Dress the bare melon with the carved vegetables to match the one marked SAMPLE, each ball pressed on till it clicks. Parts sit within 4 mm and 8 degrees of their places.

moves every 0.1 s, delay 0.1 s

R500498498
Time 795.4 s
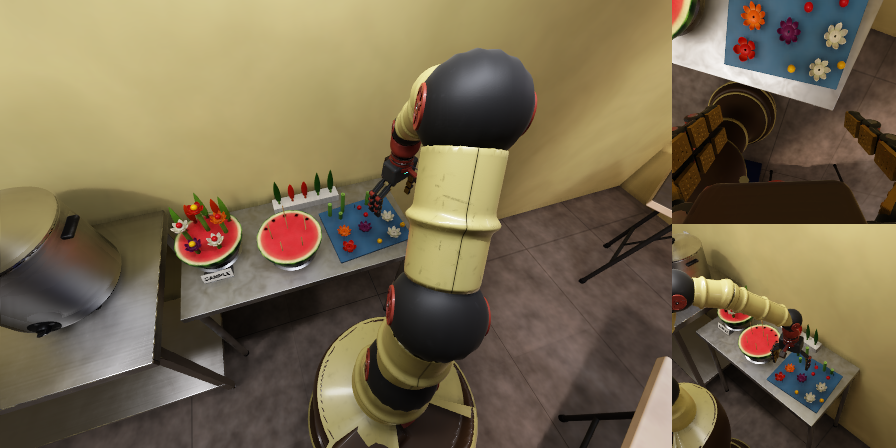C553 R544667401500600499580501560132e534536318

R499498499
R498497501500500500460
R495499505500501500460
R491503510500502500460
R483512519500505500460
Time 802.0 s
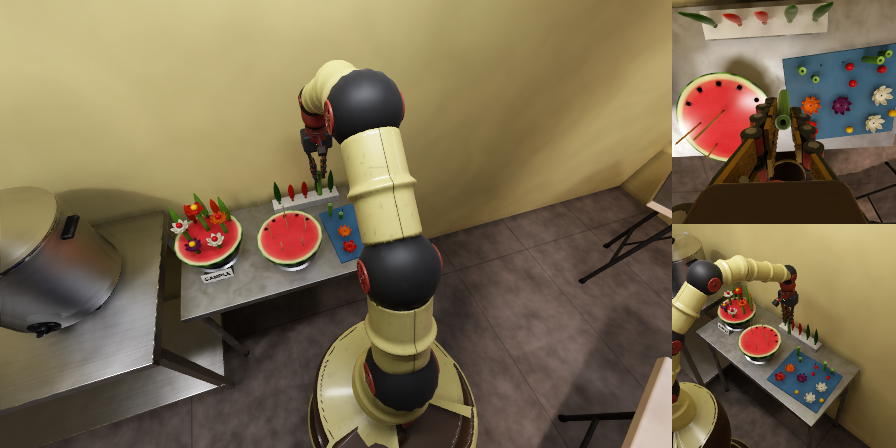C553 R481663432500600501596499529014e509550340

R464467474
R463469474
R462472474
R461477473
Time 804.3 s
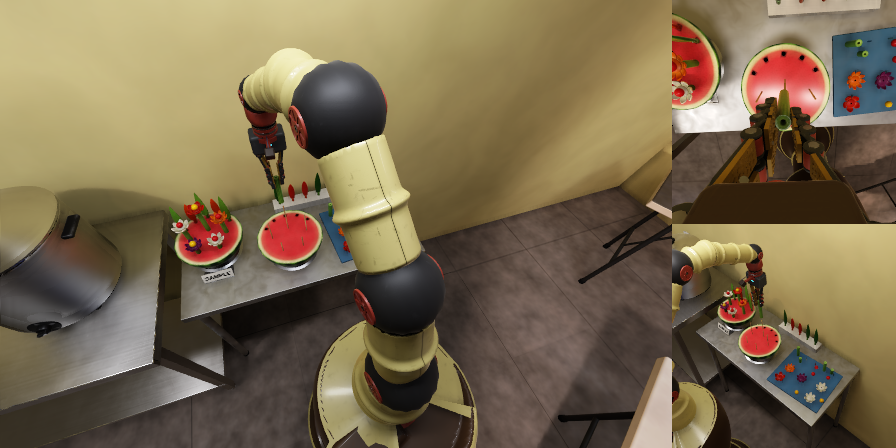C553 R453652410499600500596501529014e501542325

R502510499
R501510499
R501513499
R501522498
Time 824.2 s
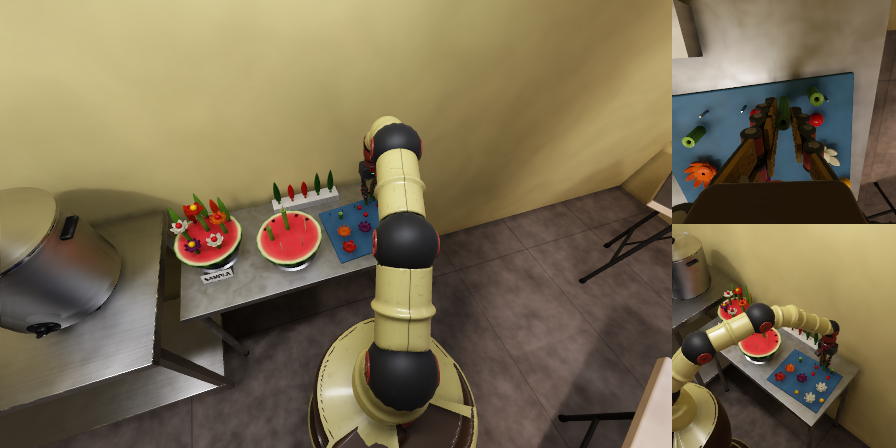C553 R534722460500600500596500529014e532593373

hold
R500496499
R500493499
R500485499
R498478498
R493473493
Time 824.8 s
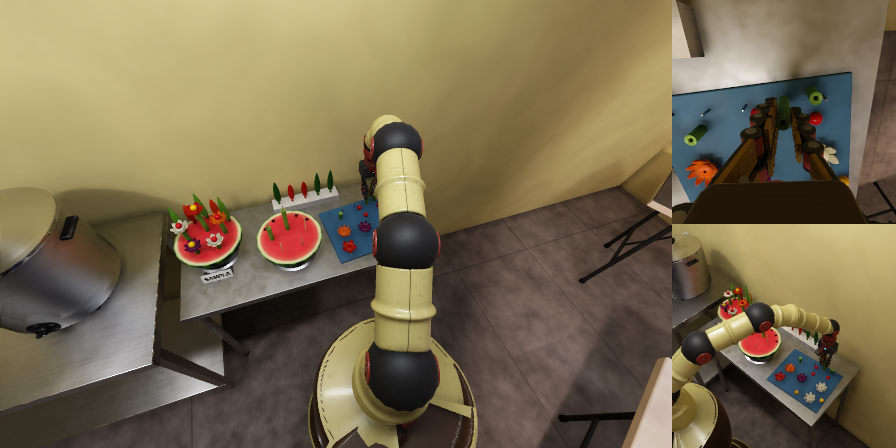C553 R534718460500600500596500529014e532590372

R485472487
R476469479
R468466473
R464466470
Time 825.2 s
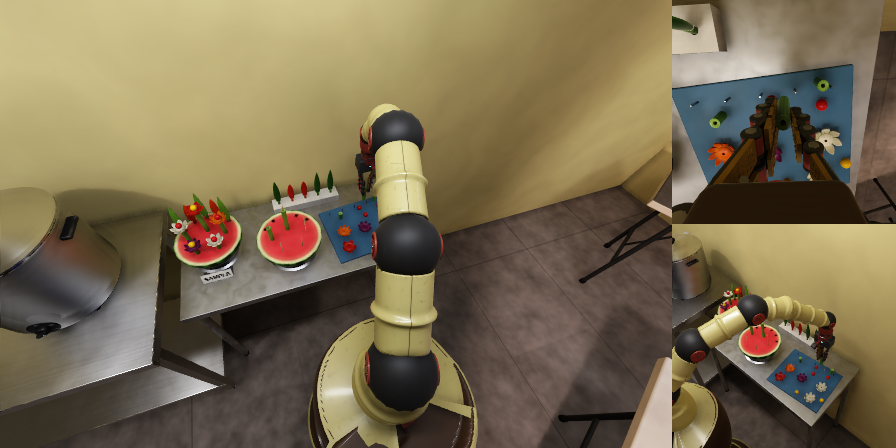C553 R527707454500600501596500529014e527576364

R463466470
R464468470
R464469470
R462470469
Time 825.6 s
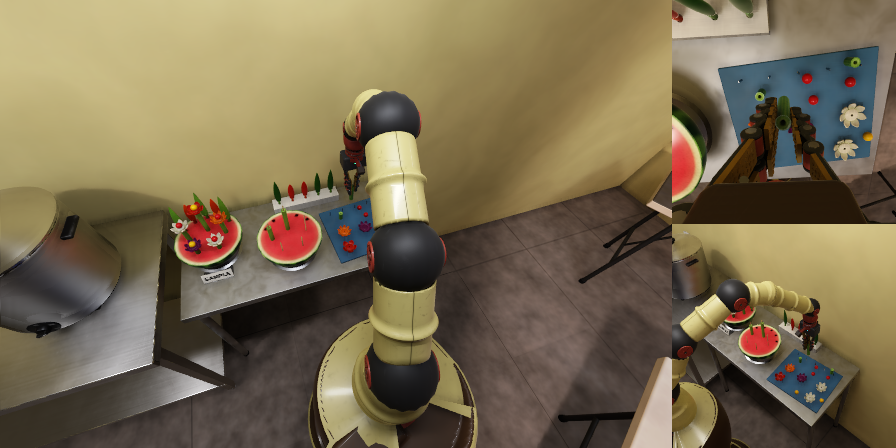C553 R510691441500600501596499529014e520563353

R461470469
R461471468
R461472468
R460474468
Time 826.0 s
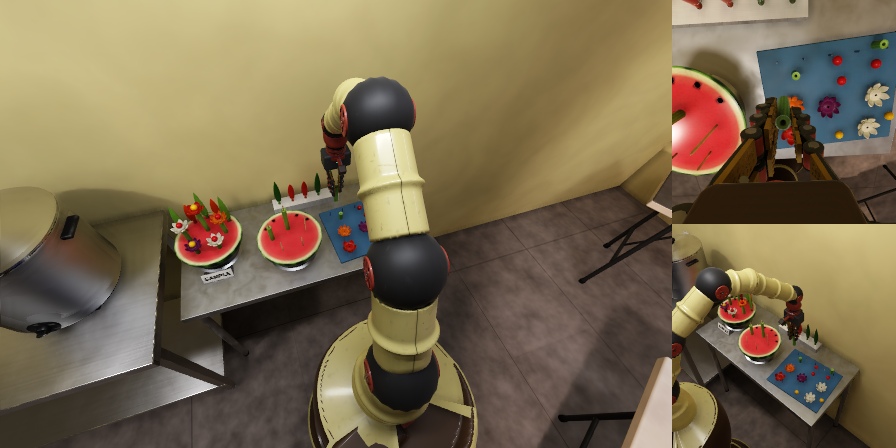C553 R495681430501600501596499529014e513553342

R460477467
R459481466
R461484467
R469490475
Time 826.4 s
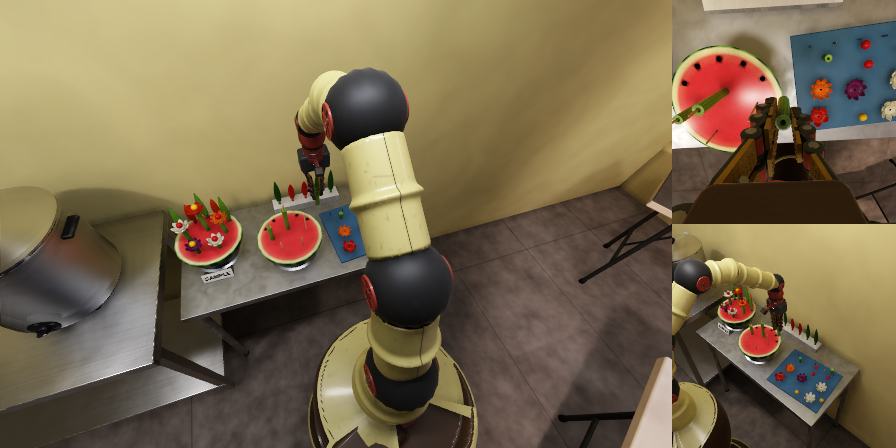C553 R478672416501600501596499529014e508546331

R480496483
R490500491
hold
R500498499
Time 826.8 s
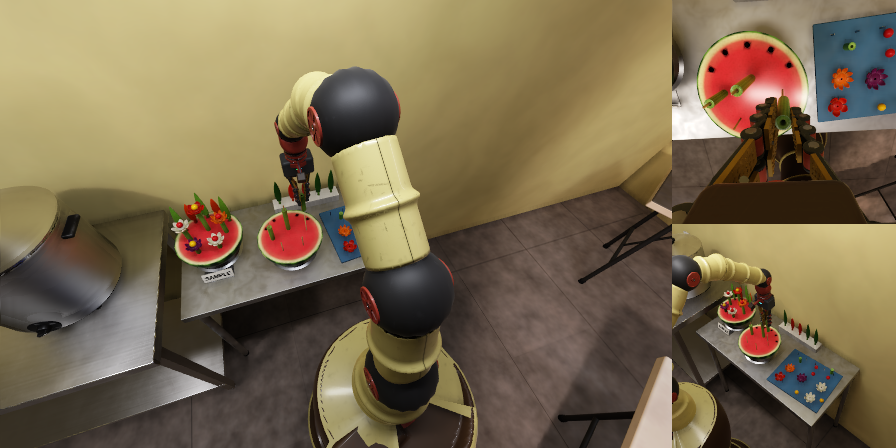C553 R471671410501600500596499529014e506545329

hold
hold
hold
hold
hold
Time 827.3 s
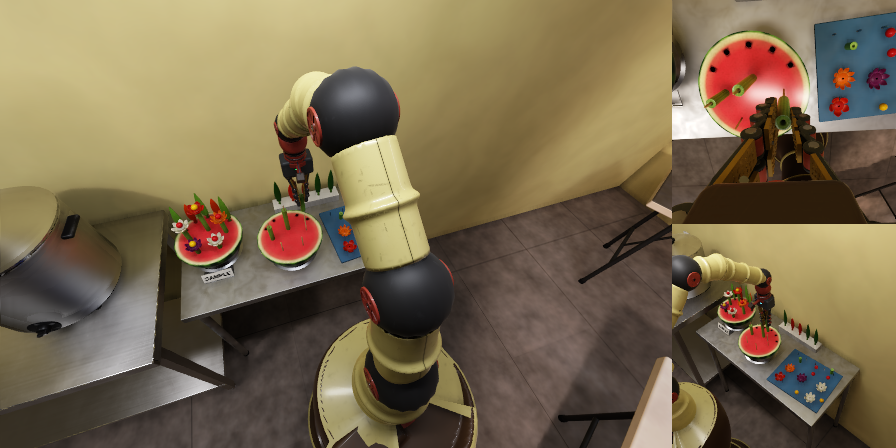C553 R471671410500600500596500529014e506545329

R501499500
R502499500
hold
hold
hold
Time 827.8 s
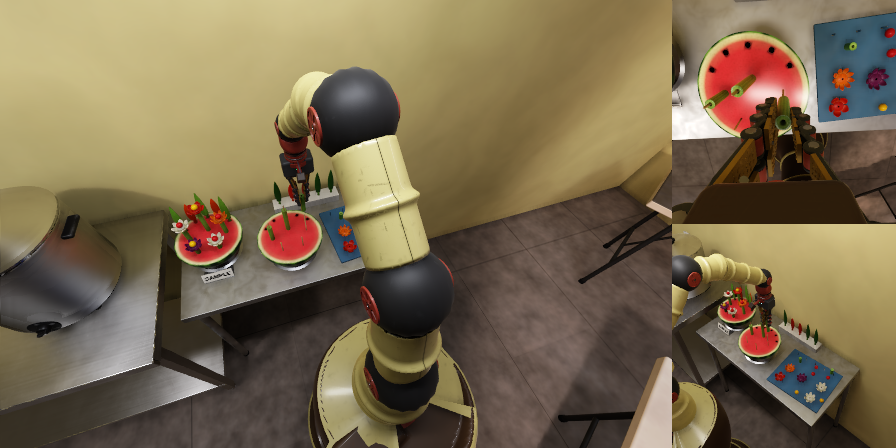C553 R471671411500600500596500529014e506545329

R502502494500500501500
R503505490
R503507492
R501507496
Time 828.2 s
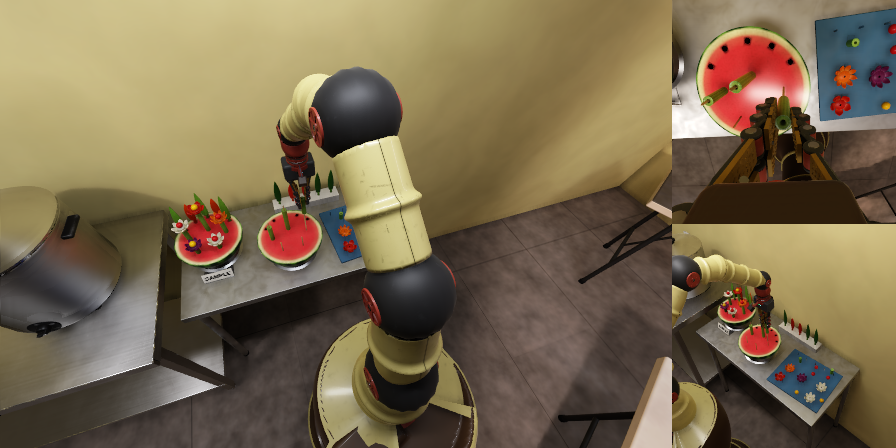C553 R472673408499600500596501529014e506545328

R500510499
R500513499
R501519499501500501500
R501526499
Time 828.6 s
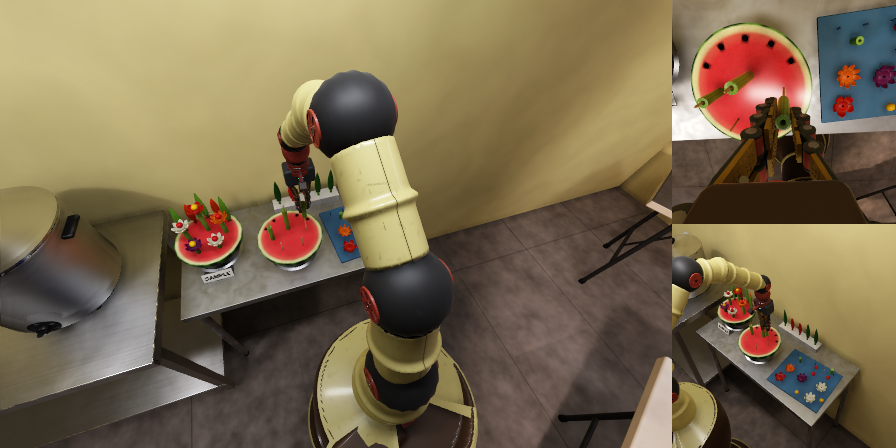C553 R471680408499600500596501529014e505547331

R501532498
R501534498
R501530499
R501524499
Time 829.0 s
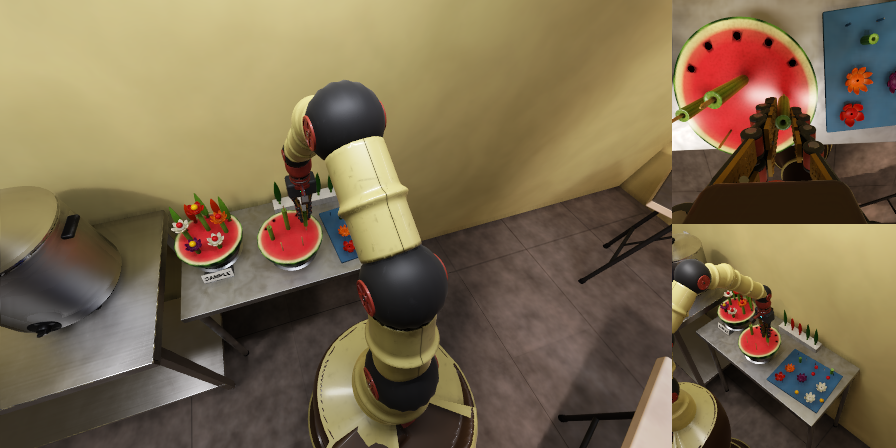C553 R472694408499600500596501529014e503554337

R501516499
R501510498
Re495504509
R501500498
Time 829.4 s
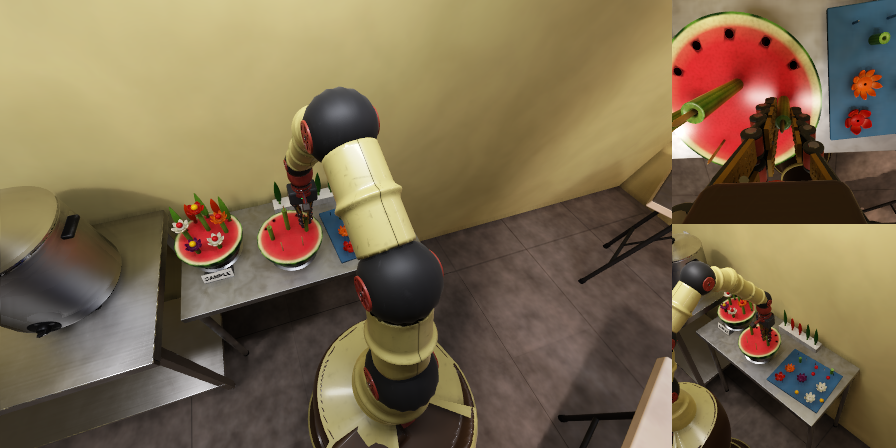C553 R472700408499600501596501529014e502556339

hold
hold
R501499498499500500512
hold
hold
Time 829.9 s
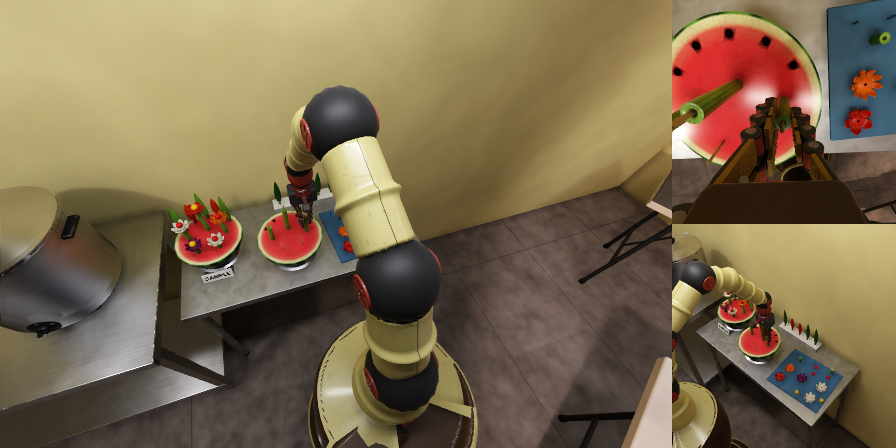C553 R472700408499600500596501529014e502556339

hold
hold
R500498500
hold
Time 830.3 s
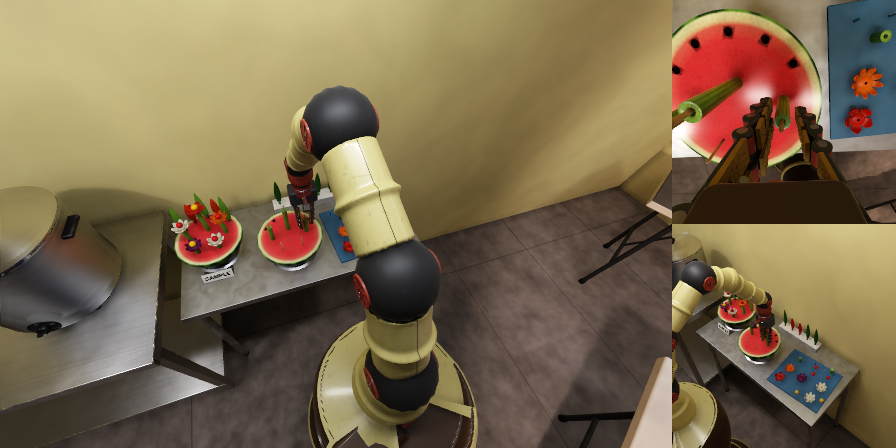C553 R472700408499600500596501529026e502556340

hold
hold
R500497499
R500494499
R501486499
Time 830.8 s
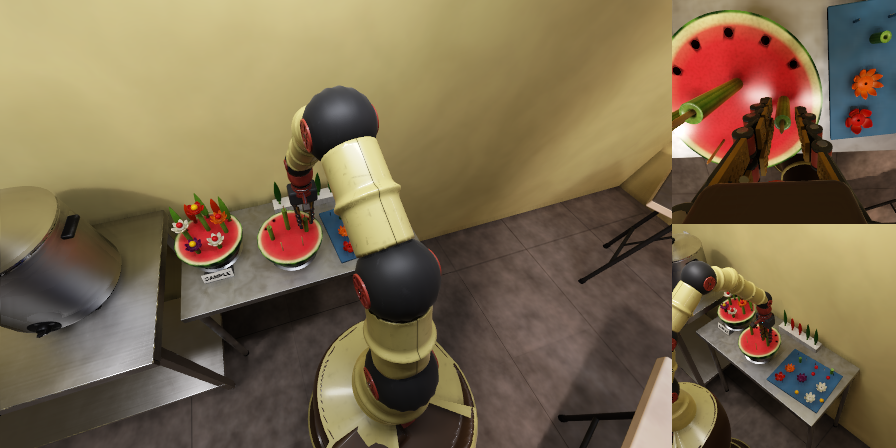C553 R472699408499600500596501529026e502556339

R501477499
R501467499
R502463501500500500503
R508470507
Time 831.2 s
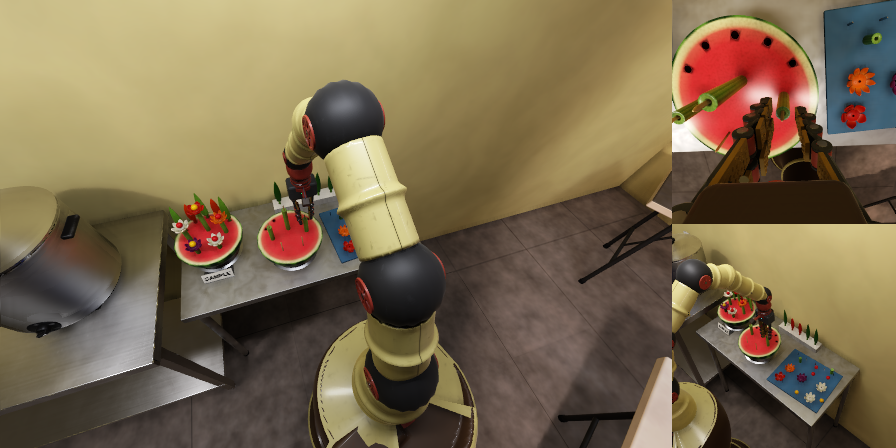C553 R472689408498600500596501529026e505550334

R517483516
R527500525500500499500
R533511531
R535519533
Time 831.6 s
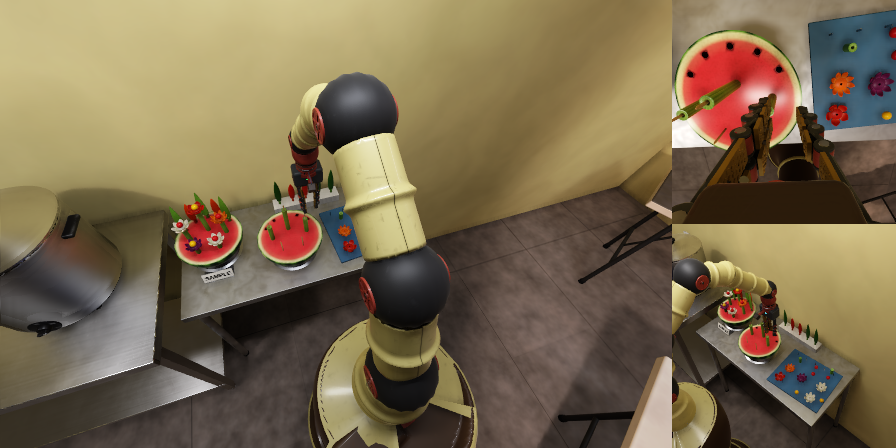C553 R482685418499600500596501529029e508552339

R535523532
R533527529
R530530527501500499500
R527534524
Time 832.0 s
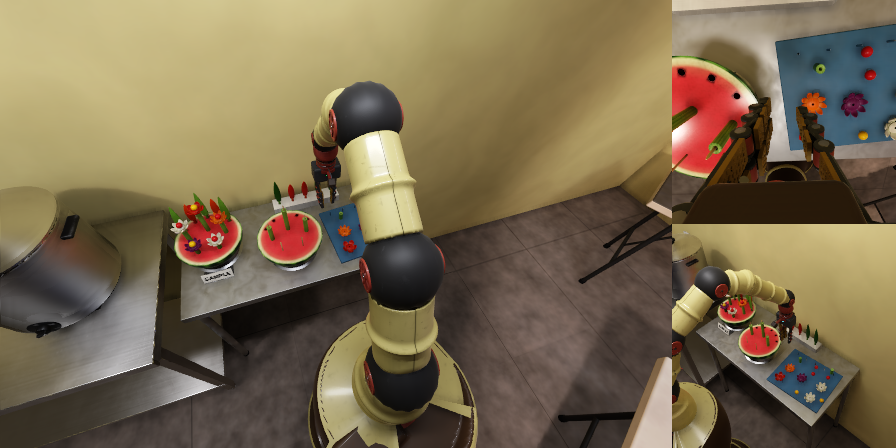C553 R494696430499600499596501529029e513562351

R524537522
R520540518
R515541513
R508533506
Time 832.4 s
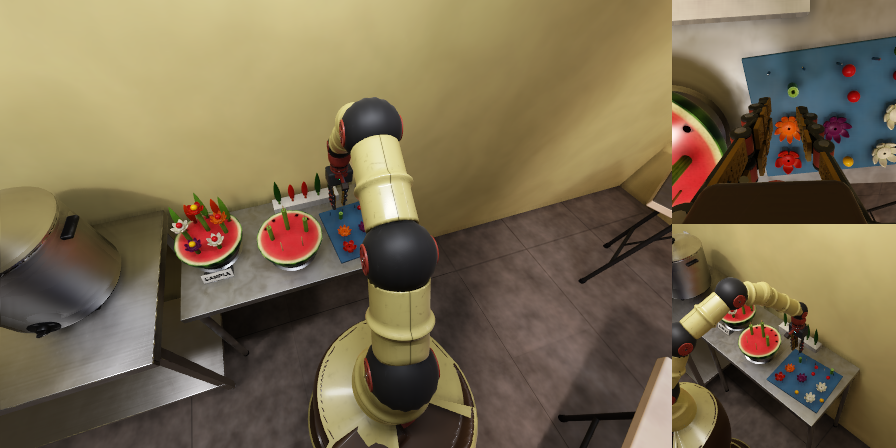C553 R504715439499600499596501529029e516576362

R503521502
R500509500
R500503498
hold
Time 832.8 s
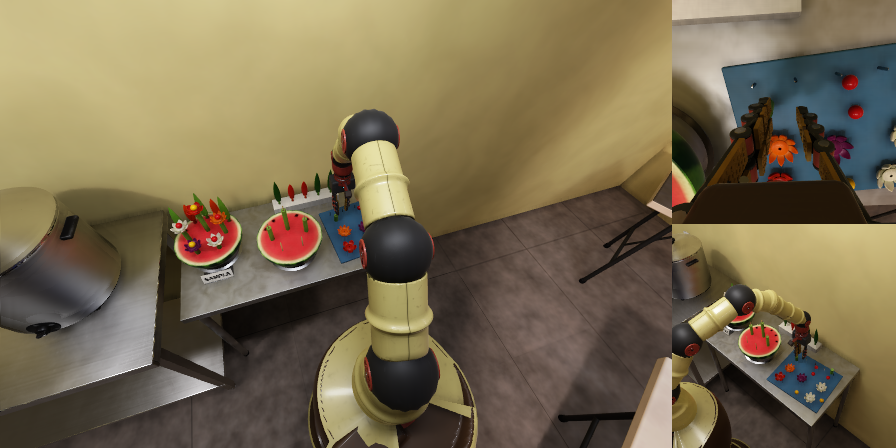C553 R505721440500600500596500529029e517580364

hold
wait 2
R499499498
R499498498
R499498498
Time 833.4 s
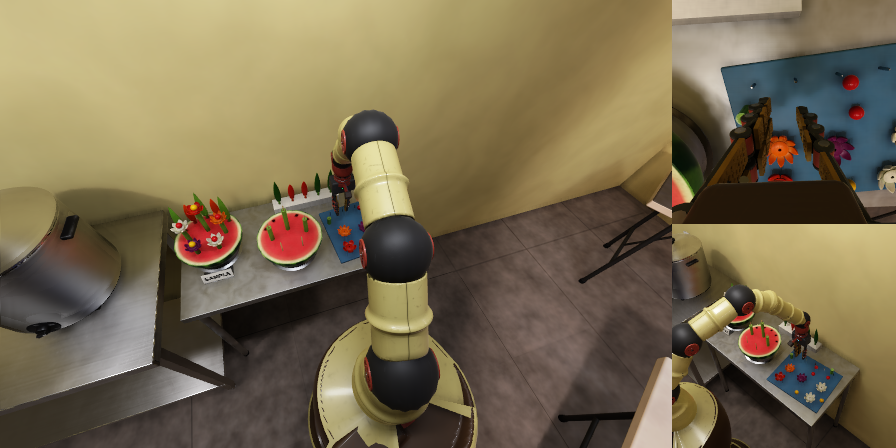C553 R505722440500600500596500529029e516580364

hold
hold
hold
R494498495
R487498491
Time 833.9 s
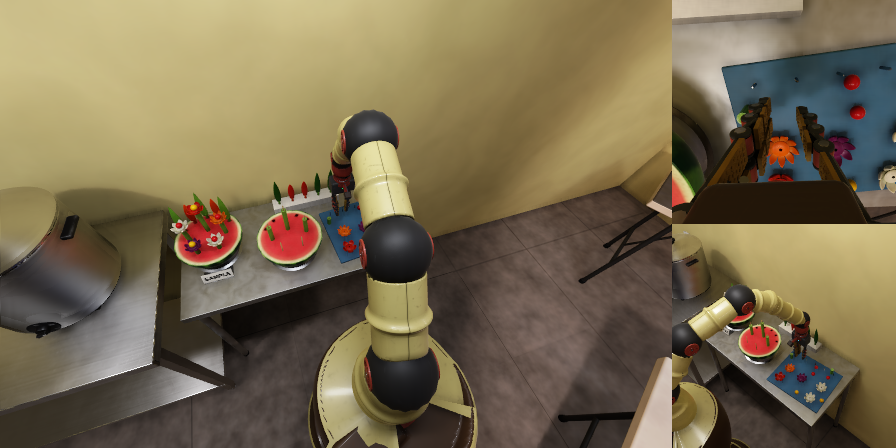C553 R505722440500600500596500529029e516580364

R479499487
R475501486
R477504487
R483506489
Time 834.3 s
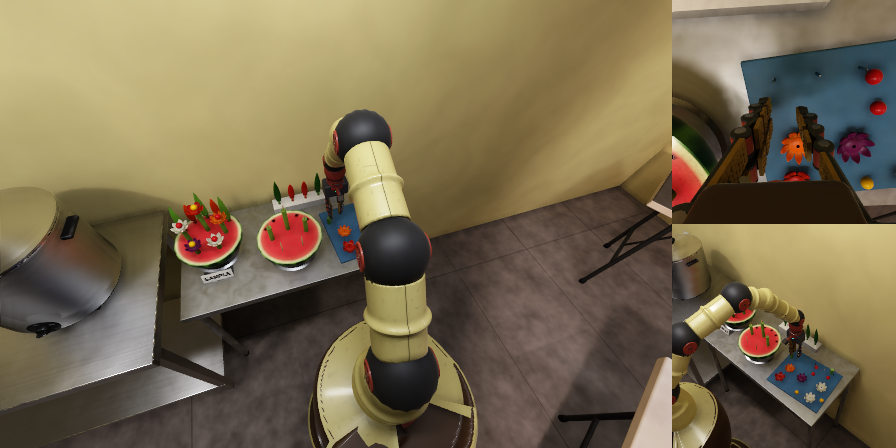C553 R495723435500600500596500529029e511579362

R491511493
R497515497
R500514499
R500509499
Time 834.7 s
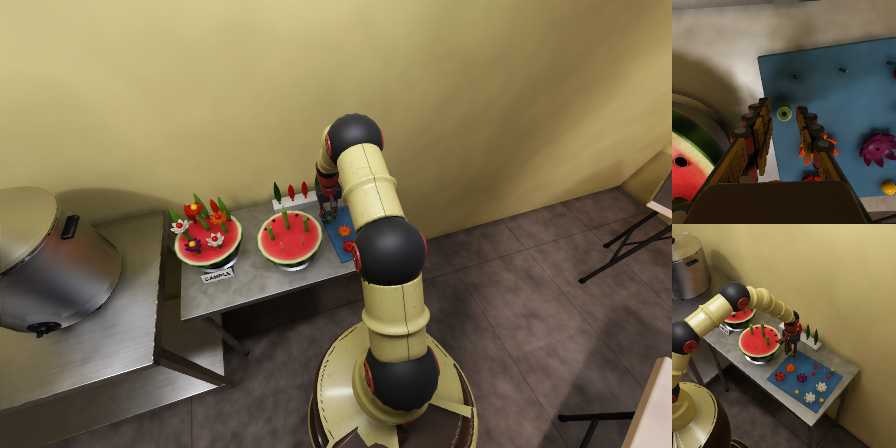C553 R492728434500600500596500529029e509582364

R500503498
hold
hold
R500498499500500500470
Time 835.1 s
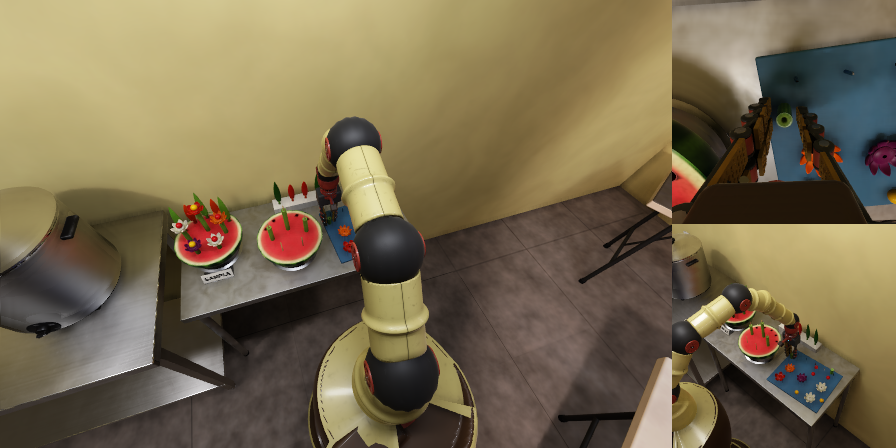C553 R492730433500600500596500529029e509583364

hold
hold
hold
hold
